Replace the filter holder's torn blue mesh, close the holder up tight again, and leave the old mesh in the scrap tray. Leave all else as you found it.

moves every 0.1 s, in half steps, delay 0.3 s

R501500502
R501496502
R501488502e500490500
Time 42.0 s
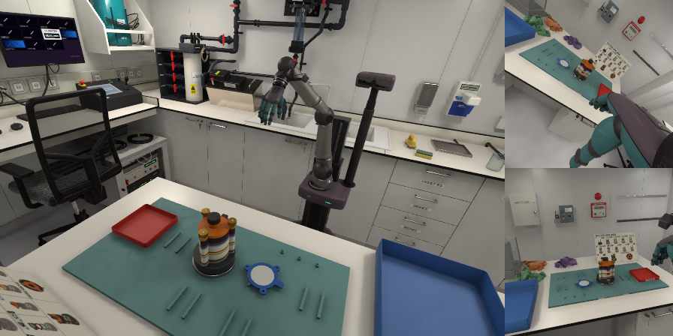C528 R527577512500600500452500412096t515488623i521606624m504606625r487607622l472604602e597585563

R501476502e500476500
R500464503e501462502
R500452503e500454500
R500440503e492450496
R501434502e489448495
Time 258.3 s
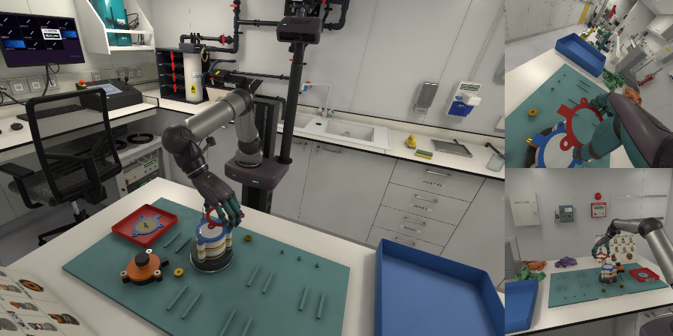C528 R482610389502600506589500455083t515501625i521599626m504599625r487595621l472595607e489553476

hold
hold
R499498503
hold
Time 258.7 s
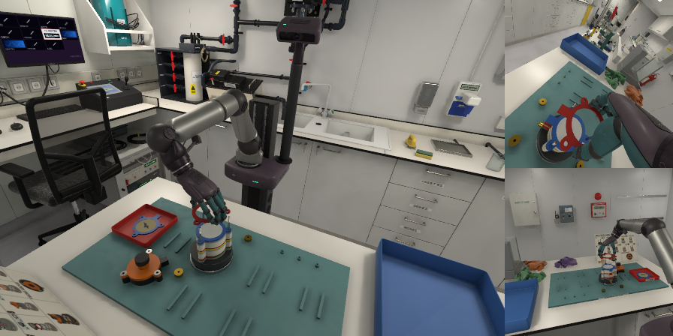C528 R474612392503600506590500456083t515501625i520599625m504599625r487595621l472595607e485554476

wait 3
R504510509
R506522515
R508530516
R506532515
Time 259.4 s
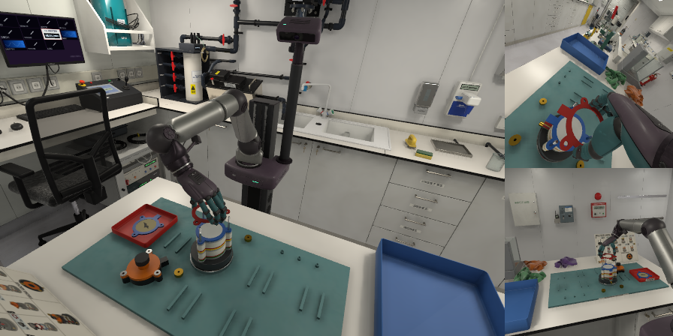C528 R474612392503600507590501456083t515501625i520599625m504599625r487595621l472595607e485554476

R504530509
R500526506
R500516504
Rt500527499i500482503
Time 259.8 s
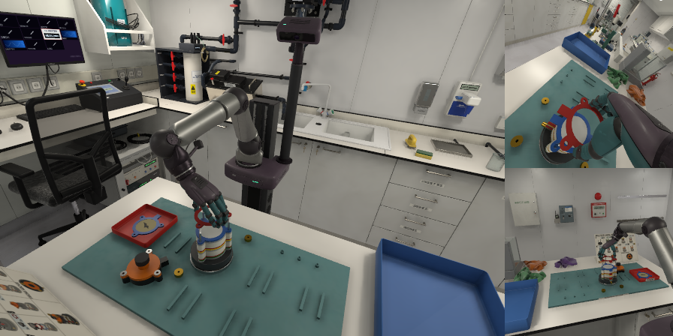C528 R475617394503600507590500456083t515501625i520599625m504599625r487595621l472595607e486552477

hold
hold
hold
R498510501504500499500
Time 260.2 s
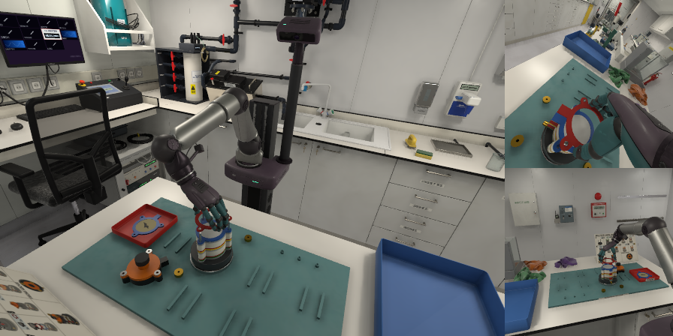C528 R475620394503600507590501456083t515501625i520600626m504599625r487595621l472595607e486552477

R498524501507498497500
R498540501507498497500
R499546503
R500546504498500501500
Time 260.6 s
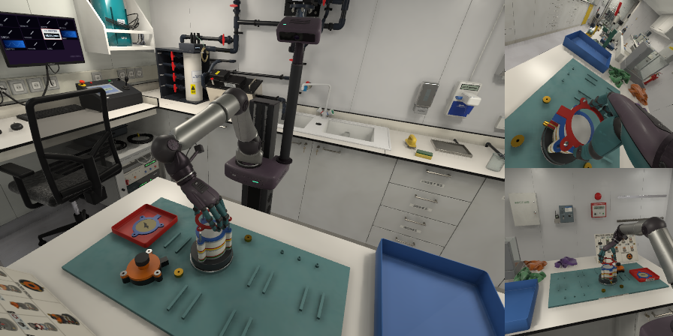C528 R475621394503600507590501456083t514501625i521600626m505599625r487595621l472595607e486553477

R500546504494500502500
R500528504493500503500
hold
hold
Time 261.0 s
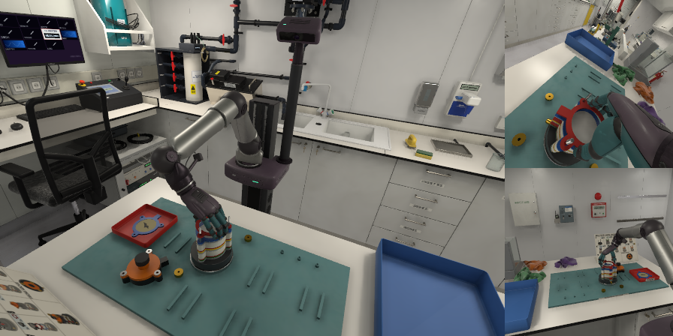C528 R475628394504599510590501457083t514502625i521600626m505599625r487595621l472595607e485555474

hold
hold
Rt501513501i500491502m500495501l500501500
Rt499500500i500499500m500499500l500501500
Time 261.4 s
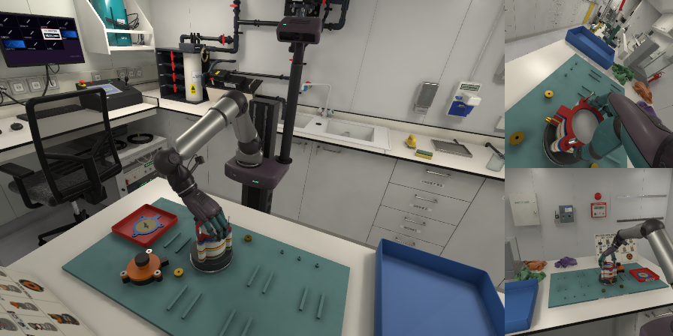C528 R475630394502600507590501457083t514502625i521600626m505599625r487595621l472595607e486554475

Rt500498500i500502500m500502500r500502500l500502499
Rt500496500i500504499m500504500r500505500l500503499
Rt500491499i500504499m500506500r500511500l500508496
Rt500489498i500503499m500506500l500508496
Rt501492498m500503500r500506500l500506497
